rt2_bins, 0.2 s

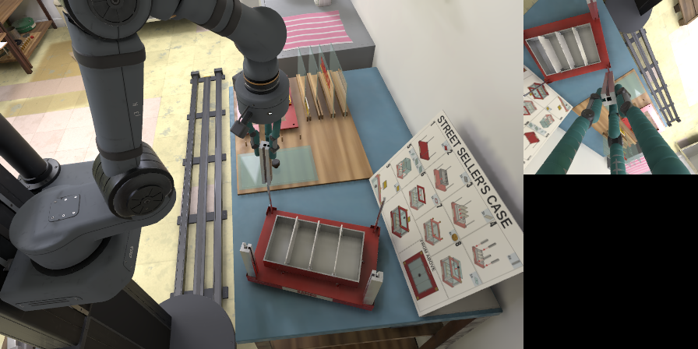R 440 199 309, -4 11 -99, -99 -15 2, 25. Base. Camera 441 -338 875, -3 63 -77, 99 -8 -10

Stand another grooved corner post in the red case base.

0 128 129 125 126 127 130 255 128 128 128
